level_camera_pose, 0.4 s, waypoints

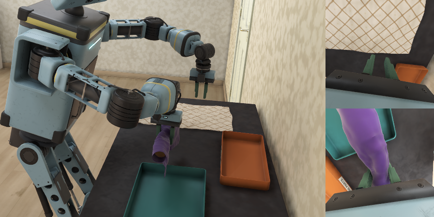R 46 709 1348, 0 100 1, -97 -1 23, 38. L 212 665 1727, 0 100 -1, 97 -1 -25, 28. Base. Camera 827, 2 39 92, 100 -5 0
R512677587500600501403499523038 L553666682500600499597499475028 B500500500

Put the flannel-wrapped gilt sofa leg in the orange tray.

R512677587499600501403499524029 L553666682500600500597500475028 B513511512
